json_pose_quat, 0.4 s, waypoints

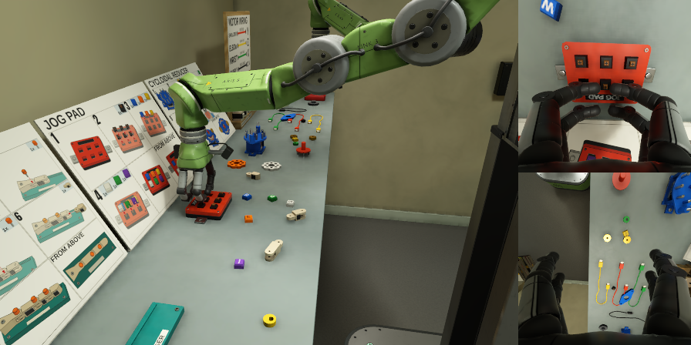R 376 -513 206, 0 0 -100, 99 12 0, 126, tips 18 -74 147, 18 74 147, -18 74 147, -18 -74 147. L 622 63 24, 0 0 -100, -1 100 0, 11, tips 18 13 130, 18 -13 130, -18 -13 130, -18 13 130. Base. Camera 313 840 445, 18 -90 -40, -98 -20 -1
{"right": {"position": [0.376, -0.513, 0.206], "rotation": [0.001, -0.664, -0.748, 0.000], "gripper": 0.126, "thumb": [0.018, -0.074, 0.147], "index": [0.018, 0.074, 0.147], "middle": [-0.018, 0.074, 0.147], "ring": [-0.018, -0.074, 0.147]}, "left": {"position": [0.622, 0.063, 0.024], "rotation": [0.001, 0.003, -1.000, 0.002], "gripper": 0.011, "thumb": [0.018, 0.013, 0.130], "index": [0.018, -0.013, 0.130], "middle": [-0.018, -0.013, 0.130], "ring": [-0.018, 0.013, 0.130]}, "base": [0.000, 0.000, 0.000]}

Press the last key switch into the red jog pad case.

{"right": {"rotation": [0.000, -0.660, -0.751, -0.003]}, "left": {"position": [0.622, 0.063, 0.036], "rotation": [0.003, 0.005, -1.000, 0.000], "gripper": 0.016, "thumb": [0.018, 0.018, 0.130], "index": [0.018, -0.017, 0.130], "middle": [-0.018, -0.017, 0.130], "ring": [-0.018, 0.017, 0.130]}, "base": [0.000, -0.001, 0.000]}
